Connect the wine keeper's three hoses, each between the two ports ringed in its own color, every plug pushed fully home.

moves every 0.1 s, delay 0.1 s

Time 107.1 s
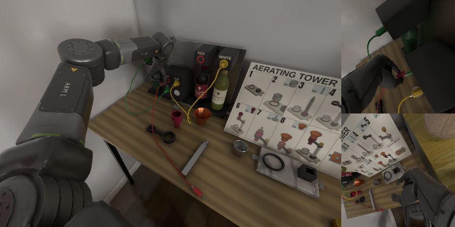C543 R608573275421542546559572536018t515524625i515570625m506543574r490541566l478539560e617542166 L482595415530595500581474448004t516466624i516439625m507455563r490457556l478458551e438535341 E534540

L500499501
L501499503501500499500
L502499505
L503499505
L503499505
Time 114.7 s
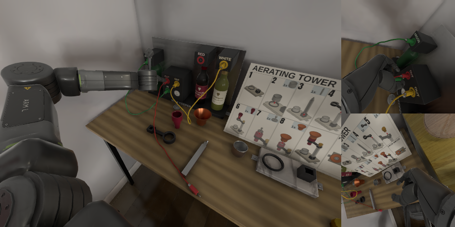C543 R608574275421542546559572536018t515524625i515570625m506543574r490541566l478539560e617542166 L481588410558548566581474448017t515476624i515431625m506457574r490460566l479461559e407543331 E534540

hold
hold
hold
L500499501
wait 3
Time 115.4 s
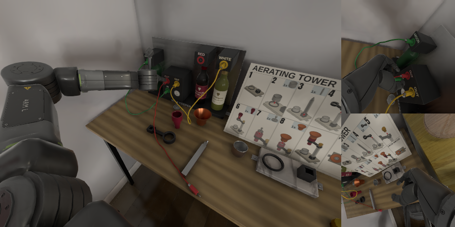C543 R608574275421542546559572536018t515524625i515570625m506543574r490541566l478539560e617542166 L481588410558548566581474448017t515476624i515431625m506457574r490460566l479461559e407543331 E534540

L500499499
R499494499e501501499 L500494499e498500500
R499487499e501498499 L500486499e498500498
R499478499e501494500 L499477499e497499496
R500473499e501490501 L499473499e497498496
